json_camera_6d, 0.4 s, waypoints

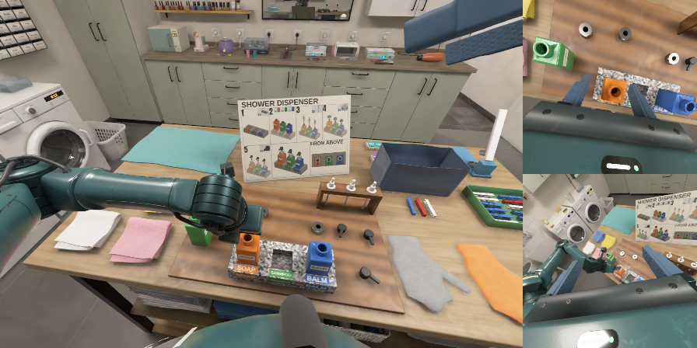R 159 -112 185, -63 -4 78, 76 -23 60, 110. L -47 122 497, 7 41 91, 99 9 -12, 68. Base. Camera 580, 0 -75 -66
{"right": {"position": [0.159, -0.112, 0.185], "rotation": [-0.161, -0.971, -0.174, 0.761, -0.235, 0.605], "gripper": 0.110}, "left": {"position": [-0.047, 0.122, 0.497], "rotation": [0.128, -0.910, 0.395, 0.989, 0.089, -0.116], "gripper": 0.068}, "base": [0.000, 0.000, 0.000]}

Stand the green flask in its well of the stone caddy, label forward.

{"right": {"position": [0.158, -0.112, 0.185], "rotation": [-0.161, -0.971, -0.175, 0.761, -0.235, 0.604], "gripper": 0.110}, "left": {"position": [-0.152, 0.087, 0.538], "rotation": [0.137, -0.900, 0.413, 0.988, 0.098, -0.116], "gripper": 0.068}, "base": [0.000, 0.000, 0.000]}
